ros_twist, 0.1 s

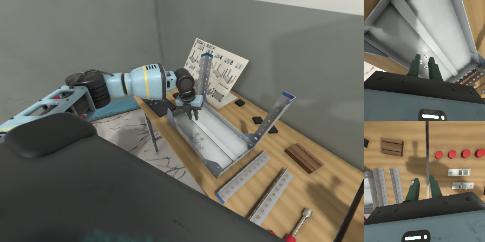R 407 -420 237, 32 -10 -94, -27 -96 1, 26. L 554 199 95, 10 -22 -97, 14 -96 24, 22. Base. Head 28 49. Camera 133 37 576, 58 31 -75, 47 -88 0

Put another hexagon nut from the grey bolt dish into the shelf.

right_twist: {linear: {x: 0.000, y: 0.000, z: 0.000}, angular: {x: 0.00, y: 0.00, z: 0.00}}
right_gripper: {position: 0.026}
left_twist: {linear: {x: 0.115, y: 0.217, z: 0.033}, angular: {x: -0.08, y: -0.32, z: -0.11}}
left_gripper: {position: 0.022}
cmd_vel: {linear: {x: 0.000, y: 0.000}, angular: {z: 0.00}}
head: {pan: 0.00, tilt: 0.00}
